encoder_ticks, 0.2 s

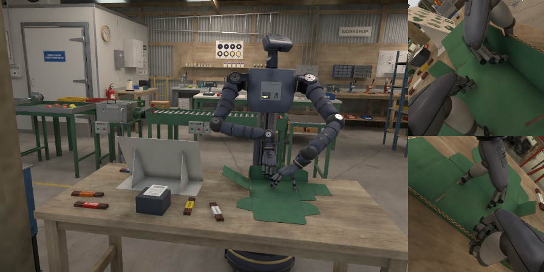R joints 40 18 -85 98 16 -79 78, 411 14 30, -18 0 -98, 98 9 -18, 8, tips 16 39 120, 21 58 122, 4 66 123, -12 65 122, -28 68 109. L joints 50 25 -78 62 -81 50 108, 528 71 16, 1 -2 -100, 1 100 -2, 93, tips 15 7 124, 21 -101 125, 3 -101 125, -13 -101 122, -28 -100 105. Torso joints 818. Base. Camera 2011 -123 611, -96 -15 -23, -16 99 2
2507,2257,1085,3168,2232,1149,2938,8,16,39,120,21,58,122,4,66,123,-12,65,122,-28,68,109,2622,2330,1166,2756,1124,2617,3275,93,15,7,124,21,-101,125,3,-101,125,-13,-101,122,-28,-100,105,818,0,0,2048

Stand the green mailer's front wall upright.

2504,2249,1085,3140,2236,1164,2929,0,17,48,117,21,56,121,4,65,123,-12,65,122,-28,68,109,2620,2316,1159,2730,1121,2624,3267,96,15,8,124,21,-100,125,4,-108,126,-13,-101,122,-27,-101,104,818,0,0,2048
